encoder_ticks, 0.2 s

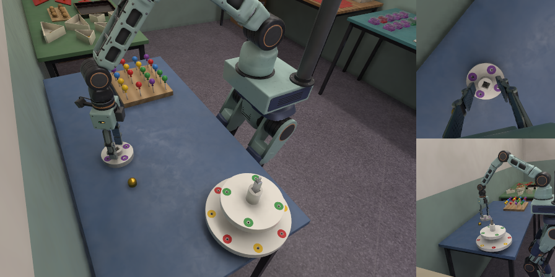R joints 4 51 3 90 -4 39 31, 579 -17 49, 0 0 -100, -49 -87 0, 58. Torso joints 381. Base. Camera 648 637 701, -40 -59 -70, -86 51 7
2096,2625,2086,3071,2004,2497,2397,58,381,0,0,2048

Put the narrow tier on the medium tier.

2095,2632,2085,3072,2003,2488,2397,58,381,0,0,2048
